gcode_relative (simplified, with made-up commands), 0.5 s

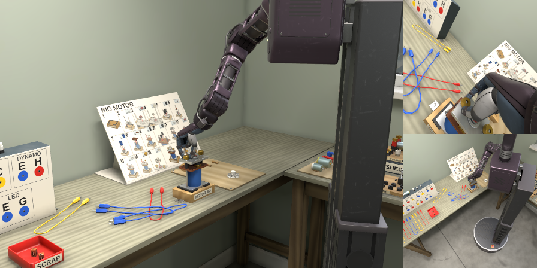R 382 -248 148, 0 1 -100, 95 -30 0, 6, tips 10 25 104, 13 52 105, 6 37 55, -8 33 50, -18 33 45. Base. Camera 84 1118 599, 17 -95 -26, -98 -18 0

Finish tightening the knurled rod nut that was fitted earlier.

G91 G1 X-0.2 Y-0.2 Z-0.1 A-0.3 B-0.1 C-4.4 S0.0
M100 (thumb) 2.1 -0.1 -1.1
M100 (middle) 0.1 1.0 -1.1
M100 (ring) 0.1 0.9 -1.7
M100 (little) -0.3 0.9 -0.7
